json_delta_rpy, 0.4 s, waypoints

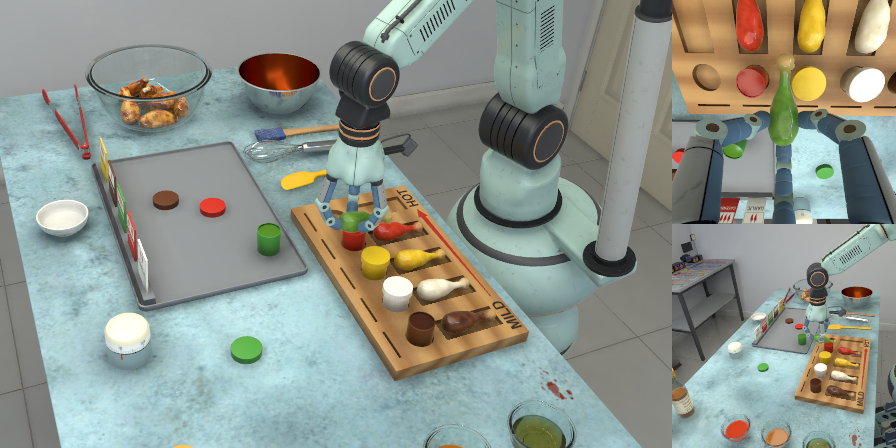R 344 92 115, 0 0 -100, 49 87 0, 30, tips 0 -24 146, 20 12 146, -20 11 146. Base. Camera 822 978 871, -36 -71 -61, -91 41 7

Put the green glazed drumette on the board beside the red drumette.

{"arm": {"position": {"x": -73.9, "y": -92.2, "z": -17.2}, "rotation": {"roll": -0.3, "pitch": 0.4, "yaw": 0.5}, "grip": 0.11, "thumb": {"thumb_x": 0.0, "thumb_y": 7.9, "thumb_z": -2.9}, "index": {"index_x": -12.8, "index_y": -7.1, "index_z": -6.0}, "middle": {"middle_x": 12.0, "middle_y": -6.9, "middle_z": -6.0}}, "base": {"forward": -0.1, "left": 0.0, "turn_left": 0.0}}
